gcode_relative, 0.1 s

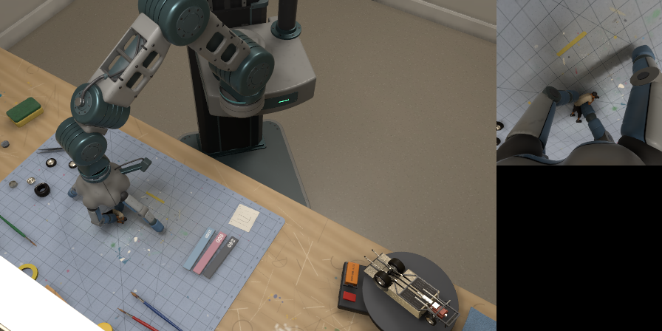R 414 -371 821, 0 0 -100, 81 -59 0, 9, tips 0 -13 158, 115 0 145, 0 15 158, -114 0 146. Camera 1000 -190 1758, -56 13 -82, 22 97 0

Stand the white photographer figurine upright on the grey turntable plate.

G91 G1 X0.0 Y0.0 Z0.0 A0.0 B0.0 C0.0 S0.0
M100 (ring) 3.3 0.0 2.2
